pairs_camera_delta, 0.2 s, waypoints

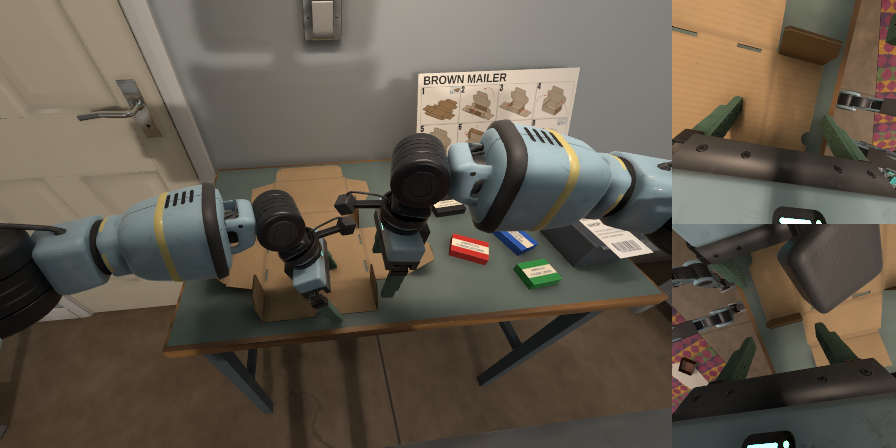R 84 78 490, -9 70 71, -6 -72 69, 83. L -5 127 543, 38 64 67, 9 69 -72, 109. Base. Head -6 47. Camera 504, 0 -68 -73

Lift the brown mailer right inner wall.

R: position x=+32 y=-10 z=-8 rotation rx=-5.5 ry=+8.4 rz=+13.4 grip=-12 | L: position x=+1 y=+5 z=+4 rotation rx=-1.3 ry=+0.1 rz=+0.2 grip=+1 | base forward=+0 left=+0 turn_left=+0.0
